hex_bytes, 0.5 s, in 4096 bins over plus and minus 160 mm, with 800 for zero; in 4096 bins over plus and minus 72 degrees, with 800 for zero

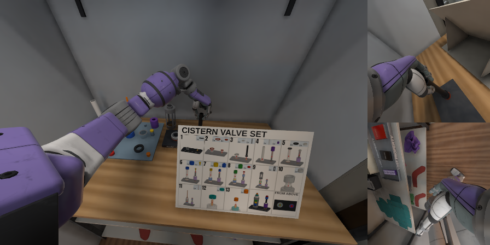R 121 660 -101, -75 13 65, 22 97 6, 96, tips 15 -12 123, 21 106 124, 4 106 125, -13 107 122. L 86 345 497, 1 100 0, -99 1 12, 12, tips 16 -32 124, 24 -59 125, 6 -59 125, -10 -42 56. Base. Head 35 37. Camera 1337, 0 61 79, 100 0 0

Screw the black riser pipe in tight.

8008008008008008000008008008008008008008008008008008008007F88068087FE805764D217FD92485D81776283380475484280080A80C800800800800800
